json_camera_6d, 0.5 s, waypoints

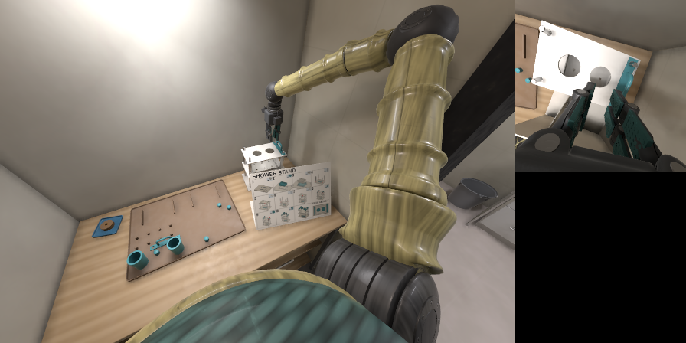R 84 -189 927, 2 72 70, 93 -28 26, 28. Base. Head -36 43. Camera 828, 0 -73 -68
{"arm": {"position": [0.084, -0.189, 0.927], "rotation": [-0.377, -0.640, 0.670, 0.926, -0.278, 0.255], "gripper": 0.028}, "base": [0.000, 0.000, 0.000], "head": [-0.622, 0.754]}

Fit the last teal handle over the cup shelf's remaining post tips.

{"arm": {"position": [-0.063, -0.082, 0.863], "rotation": [-0.730, -0.468, 0.498, 0.683, -0.509, 0.523], "gripper": 0.028}, "base": [0.000, 0.000, -0.001], "head": [-0.620, 0.753]}
